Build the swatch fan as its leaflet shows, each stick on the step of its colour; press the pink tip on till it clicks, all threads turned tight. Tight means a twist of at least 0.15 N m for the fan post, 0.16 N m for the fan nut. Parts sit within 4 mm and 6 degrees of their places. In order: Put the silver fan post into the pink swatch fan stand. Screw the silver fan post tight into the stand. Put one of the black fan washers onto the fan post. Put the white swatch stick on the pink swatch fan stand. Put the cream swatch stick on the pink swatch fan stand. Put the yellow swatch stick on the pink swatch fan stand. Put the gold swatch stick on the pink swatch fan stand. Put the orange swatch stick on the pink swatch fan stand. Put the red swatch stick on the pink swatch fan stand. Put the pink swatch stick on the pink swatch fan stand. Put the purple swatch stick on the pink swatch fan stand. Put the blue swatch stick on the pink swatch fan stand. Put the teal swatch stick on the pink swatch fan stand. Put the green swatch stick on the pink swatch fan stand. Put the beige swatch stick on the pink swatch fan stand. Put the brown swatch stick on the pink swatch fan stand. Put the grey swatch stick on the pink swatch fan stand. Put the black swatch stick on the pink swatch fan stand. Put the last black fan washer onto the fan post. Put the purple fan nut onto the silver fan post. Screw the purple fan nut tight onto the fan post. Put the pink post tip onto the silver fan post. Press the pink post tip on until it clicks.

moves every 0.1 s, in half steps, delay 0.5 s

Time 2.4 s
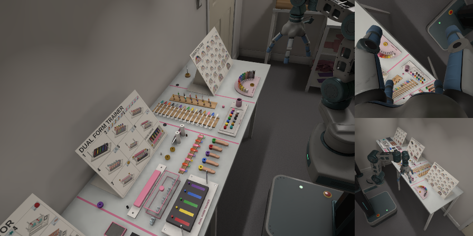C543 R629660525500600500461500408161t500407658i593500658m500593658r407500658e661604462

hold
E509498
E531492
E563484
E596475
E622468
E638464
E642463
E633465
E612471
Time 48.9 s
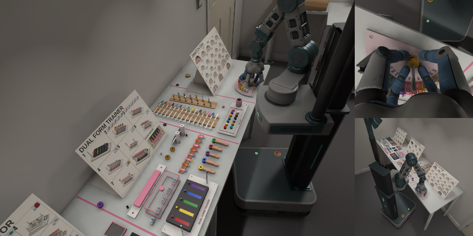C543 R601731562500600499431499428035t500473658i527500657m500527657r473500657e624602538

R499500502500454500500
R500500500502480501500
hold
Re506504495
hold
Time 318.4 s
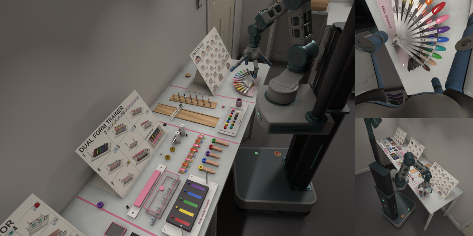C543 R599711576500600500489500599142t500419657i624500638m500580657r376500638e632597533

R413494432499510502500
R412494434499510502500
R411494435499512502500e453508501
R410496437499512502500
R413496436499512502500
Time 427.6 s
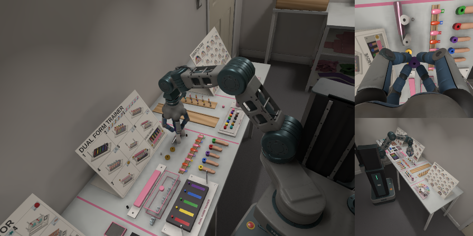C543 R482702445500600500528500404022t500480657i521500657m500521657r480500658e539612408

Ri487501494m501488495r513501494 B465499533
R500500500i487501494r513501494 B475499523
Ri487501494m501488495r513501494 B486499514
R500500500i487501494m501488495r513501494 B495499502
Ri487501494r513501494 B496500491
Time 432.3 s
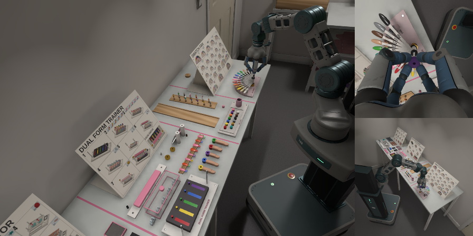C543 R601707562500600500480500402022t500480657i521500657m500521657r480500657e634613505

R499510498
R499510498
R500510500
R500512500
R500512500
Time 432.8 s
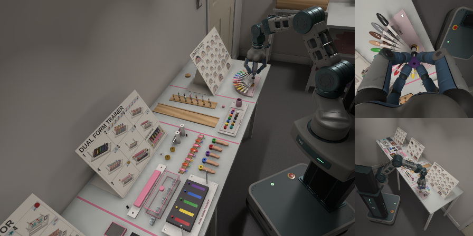C543 R601710562500600500480500402022t500480657i521500657m500521657r480500657e634614506

R500510500
R500510500
R502508499
R500506500
R500504500
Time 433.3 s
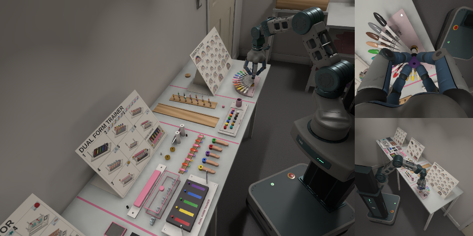C543 R601713562500600500480500402022t500480657i521500657m500521657r480500657e633615506

hold
R500502500
R500504500
R500504500
R500504500
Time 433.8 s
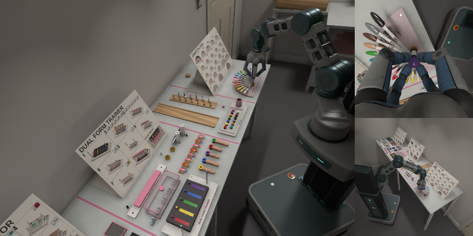C543 R601715562500600500480500402022t500480657i521500657m500521657r480500657e633616507

R500506500i487501494m501488495r513501494
R500500500i487501494m501488495r513501494
Ri487501494m501488495r513501494
Ri487501494m501488495r513501494
Ri487501494m501488495r513501494
Ri487501494m501488495r513501494
Ri487501494m501488495r513501494
R500500500500508500500i487501494m501488495r513501494
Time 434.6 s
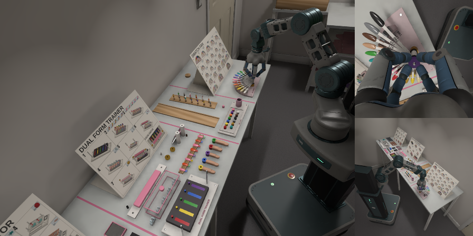C543 R600716562500600500480500402022t500480657i521500657m500521657r480500657e633616507

R500500500500528500500i487501494m501488495r513501494
R500500500500554500500i487501494m501488494r513501494
R500500500500580500500i487501494m501488494r513501494
R500500500500598500500i487501494m501488494r513501494
R500500500500606500500i487501494m501488495r513501494
R500500500500606500500i487501494m501488495r513501494e496498500
R500500500500606500500i487501494m501488495r513501494
R500500500500606500500i487501494m501488495r513501494
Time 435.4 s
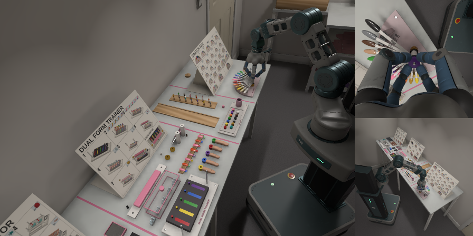C543 R601716562500600500460500408022t500480657i521500657m500521657r480500657e632615507

R498500501500606500500i487501494m501488494r513501494
R498500501500606500500i487501493m501488494r513501494
R500500500500606500500i487501494m501488495r513501494e497498502
R498500501500606500500i487501494m501489495r513501494
R498500501500606500500i487501494m501489495r513501494
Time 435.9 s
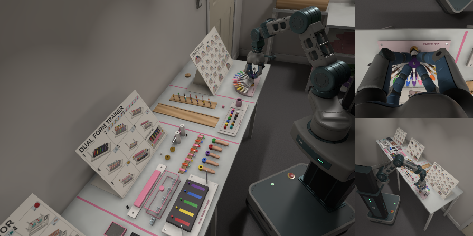C543 R601716562500600500402500478022t500480657i521500657m500521657r480500657e631614507

R498500501500606500500i487501494m502488495r513501494
R498500501500606500500i487501494m502489495r513501494
R498500501500606500500i487501494m502489495r513501494
R498500501500606500500i487501494m502489495r513501494e497498499
R498500501501606502500i487501494m502489495r513501494
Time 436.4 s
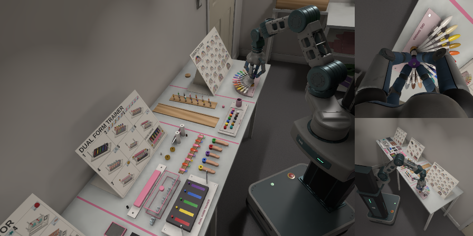C543 R601716562500600500428500569022t500480657i521500657m500521657r480500657e629613507

R498500501501606502500i487501494m502489495r513501494
R498500501500606500500i487501494m502489495r513501494
R498500501500606500500i487501494m502489495r513501494
R499500503502606499500i487501494m502488495
R499500503502606499500i487501494m502488495e492498498
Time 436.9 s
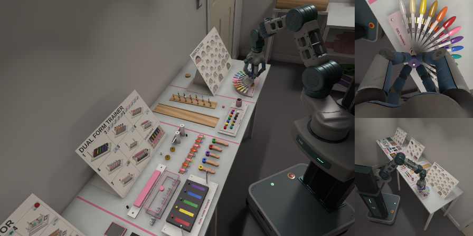C543 R601716562501600500518500598022t500480657i521500657m500521657r480500657e626612507

R499500503500606500500i487501494m502488495
R501500502501606502500m502488494
R498500501500602500500m502488494
R501500502500584500500m502488494
R501500502500560500500m501488495
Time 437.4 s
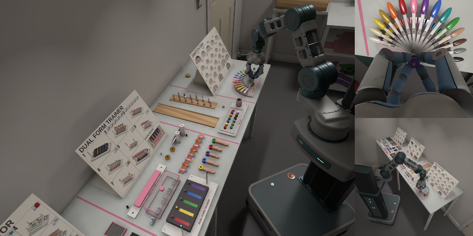C543 R601716562500600500595500531022t500480657i521500657m500521657r480500657e623610506

R500500500502530499500m501488495
Rm501488495
Rm501488494
R501500502500500500500m501488494
Rt500503498i492500496m501492496r509500496
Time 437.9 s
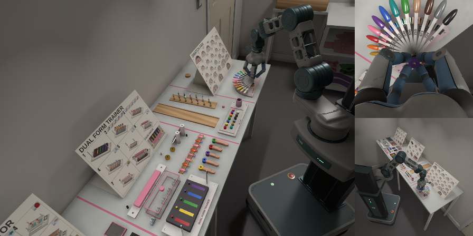C543 R601716562500600499588500452022t500480657i521500657m500521657r480500657e621610506

Rt500501499i498500499m500498499r502500499
Rt500498500i502500500m500502500r498500500
Rt500496500i504500500m500504500r496500500
R500500500t500494500i506500500m500506500r493500500
Rt500494500r493500499
Rt500496501r495500500
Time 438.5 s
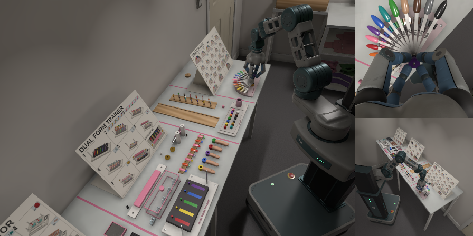C543 R600716562500600500580500441023t500480657i521500657m500521657r480500658e620610506

Rr498500500
Ri501500500
R500500500r501500500
R501502502500494500500
R501502502500472500500
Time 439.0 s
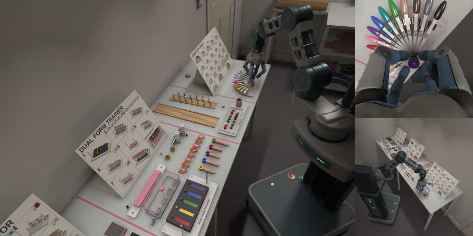C543 R601716562500600500580500440035t500473657i527500657m500527657r472500657e620610506

R500500500500444500500e514502504
R500498500500416500500
R503500501500400500500
R500500500498392501500
R499500498498390501500
R502500499500392500500
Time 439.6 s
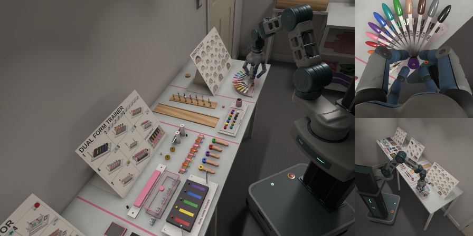C543 R601716562500600500588500453037t500472658i528500657m500528657r472500657e620610506

R500500500500392500500
R500500500500392500500e515506503
R500500500501392502500
R502498499501392502500
R499500498500390500500
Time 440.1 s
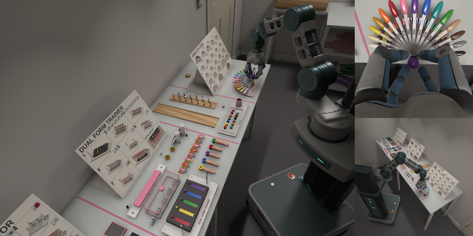C543 R601716562500600500585500552037t500472658i528500657m500528657r472500657e624611507

R498500501500390500500
R501500502500392500500
R500500500500392500500e513508502
R499500498500392500500
R502500499500392500500
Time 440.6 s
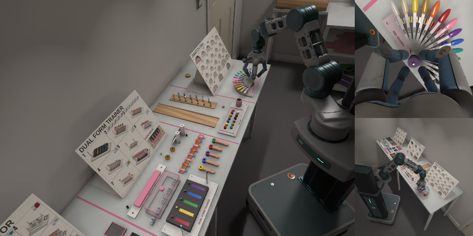C543 R601716562500600500501500600037t500472658i528500657m500528657r472500657e627612507

R500500500500392500500
R500500500500390500500
R500500500500390500500
R500500500500392500500e509506500
R499500498500392500500
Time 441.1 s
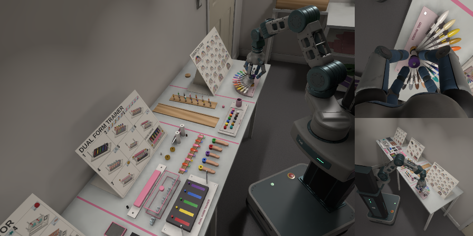C543 R601716562500600500416500555037t500472658i528500657m500528657r472500657e629613508

R500498500500392500500
R498500501501392502500
R500500500501392502500e511506499
R502500499502396499500
R500498500502414499500
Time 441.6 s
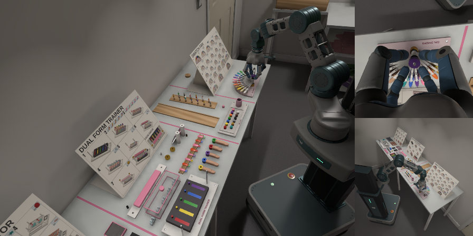C543 R601716562500600499405500468037t500472658i528500657m500528657r472500657e630614508

R497500499500440500500
R500500500500470500500
hold
hold
R500500500500500500500t500503500i498500500m500498500r502500500
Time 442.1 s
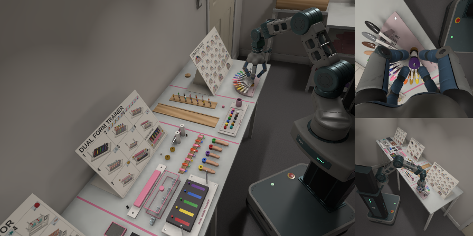C543 R601716562500600500473500404037t500472658i528500657m500528657r472500657e632616508

Rt500505500i495500500m500495500r505500500
Rt500505500
Rt500506500i495500500m500495500r505500500
Rt500505500i495500500m500495500r505500500
Rt500506500i495500500m500499500r505500500
Rt500503500i499500500r505500500
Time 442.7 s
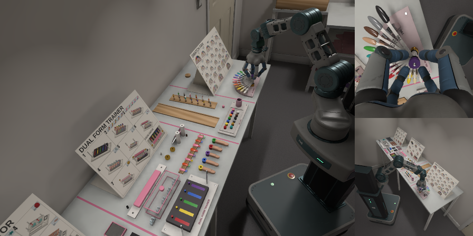C543 R601716562500600500493500400037t500472658i528500657m500528657r473500657e632616508

Rt500503498i496500498m500495498r504500498
Rt500505496i491500495m500489495r508500495
Rt500508495i486500493m500484493r512500493
Ri487500494m500486493
R500498500500518500500t500507497m500487494
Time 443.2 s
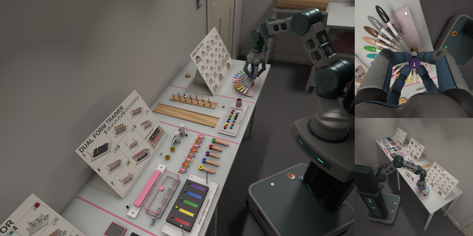C543 R601716562500600500493500400024t500480658i522500658m500523658r479500658e632616508

R500498500500542500500
R500498500500570500500e502500499
R500498500500594500500
R500498500500606500500
R500498500500608500500
R500498500500608500500
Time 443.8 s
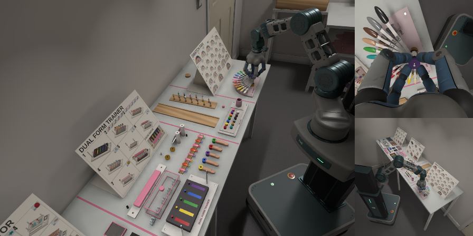C543 R601716562500600500484500401021t500481657i520500657m500522657r480500657e632616508

R498498501500610500500e496496500
R498498501500610500500
R498498501500610500500
R498498501500610500500
R499498503500608500500
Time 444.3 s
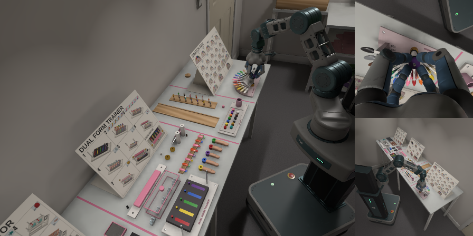C543 R601716562500600500413500450021t500481657i520500657m500522657r480500657e631614508

R499498503500608500500e496498500
R497498504502610499500
R499498503502610499500
R499498503500610500500
R500498504500608500500
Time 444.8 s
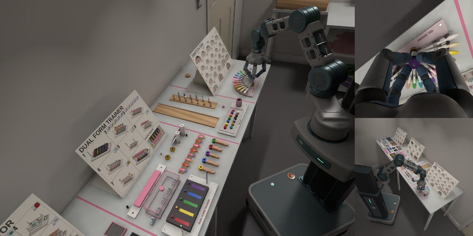C543 R601716562500600499408500539021t500481657i521500657m500521657r480500657e629613508

R500498504500608500500e496498500
R499498503502610499500
R502498503502610499500
R502498503500610500500
R502498503500610500500
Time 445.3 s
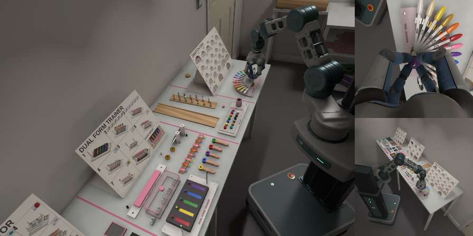C543 R601716562500600499483501599021t500481657i520500657m500521657r480500657e627612507

R502498503502610499500e495498498
R501498502502610499500
R501498502500610500500
R501498502500608500500
R501498502500594500500
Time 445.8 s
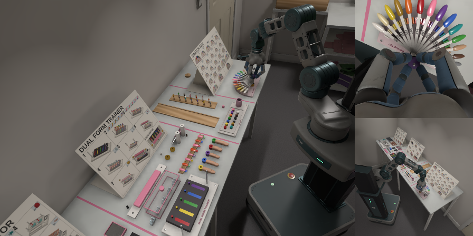C543 R601716562500600499581501559021t500481657i520500657m500521657r480500657e624611507

R503498501502574499500
R503498501502546499500
R501498502500520500500
hold
hold
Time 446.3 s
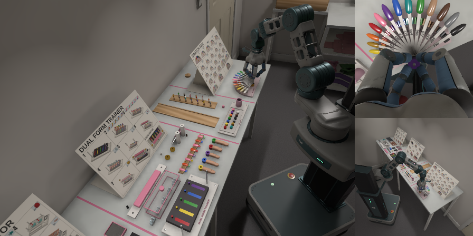C543 R600716562500600499596500473021t500481657i520500657m500521657r480500657e622611506

Rt500505498i493500497m500493497r508500497
Rt500501499i498500499m500498499r502500499
Rt500498500i502500500m500501500r498500500
Rt500496500i504500500m500503500r497500500
Rt500493500i507500500m500506500r494500500
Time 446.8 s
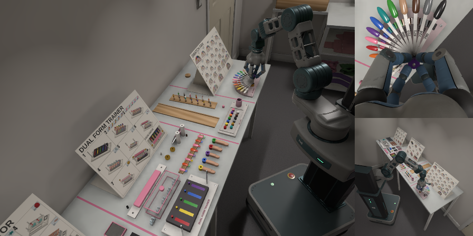C543 R601716562500600500579500439021t500481657i520500657m500521657r480500657e620610506

Rt500493500m500507500r494500500
Rm500504500
Rr498500500
R501500497500492500500
R501500497500470500500
R500498500500444500500e511502503
R500498500500416500500
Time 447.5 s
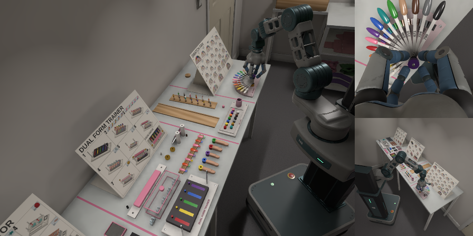C543 R601716562500600500579500439036t500473657i526500657m500528657r473500657e620610506

R501500502500398500500
R500500500500392500500
R500500500500392500500
R500500500500392500500e515504503
R500500500500390500500
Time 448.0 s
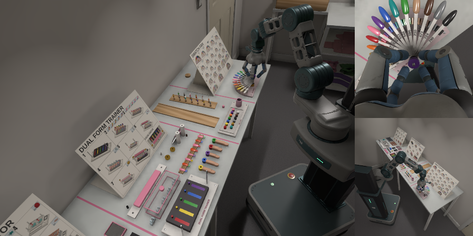C543 R601716562500600500594500465037t500472657i527500657m500528657r472500657e621610506

R502500499500390500500
R499500498500392500500
R499500498500392500500
R500500500498390501500
R500500500498390501500
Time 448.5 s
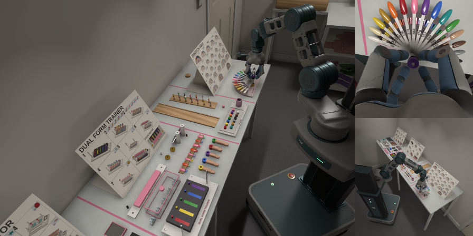C543 R601716562500600500580500560038t500472657i527500657m500528657r472500657e624611507

R500500500500392500500e514506501
R500498500500392500500
R503498501500392500500
R498500501501390502500
R499500498500390500500
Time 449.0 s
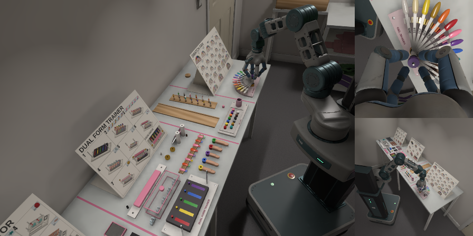C543 R601716562500600500491500600038t500472657i527500657m500528657r472500657e626612507

R500500500500392500500
R500500500500392500500e512510500
R500500500500390500500
R502500499500390500500
R497500499500390500500
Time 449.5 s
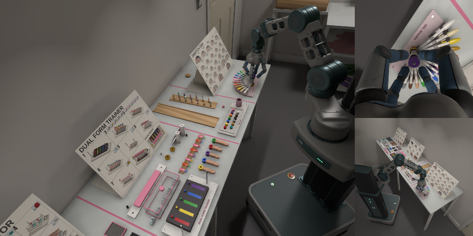C543 R601716562500600500411500545038t500472657i527500657m500528657r472500657e629613508

R500500500500392500500
R502500499501392502500
R500500500501396502500e511506499
R500500500500414500500
R500500500500440500500
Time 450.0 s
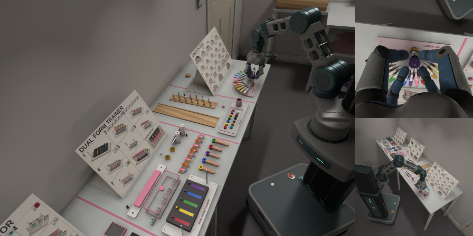C543 R601716562500600500414500449038t500472657i527500657m500528657r472500657e631615508

R500500500500470500500
hold
hold
R499500498502500499500t500501500i498500500m500498500r502500500
R497500499503500501500t500504500i496500500m500495500r505500500
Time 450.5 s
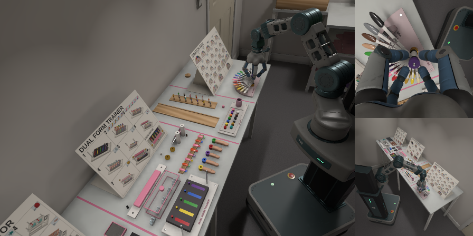C543 R601716562500600499490499400038t500472657i527500657m500528657r472500657e633616508

hold
R500500500500504500500t500504500i496500500m500495500r505500500
R501500497500524500500t500504500i496500500m500495500r505500500
R499500498500550500500t500504500i496500500m500495500r505500500
R500500500500578500500t500504500i496500500m500495500r505500500
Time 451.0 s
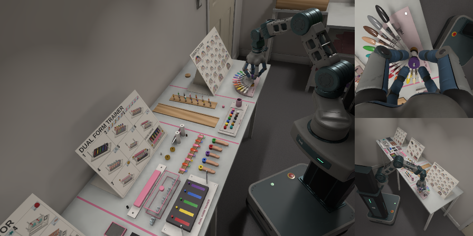C543 R601716562500600500494500400035t500473657i526500657m500527657r473500657e633616507

R501500502500600500500t500499500i499500500m500499500r501500500e498500501
R500500500500608500500t500502499i495500498m500494497r505500497
R500500500500610500500t500505497i490500495m500490495r509500495
R500500500500610500500t500508497i488500494m500487494r513500494
R500500500500608500500t500507497
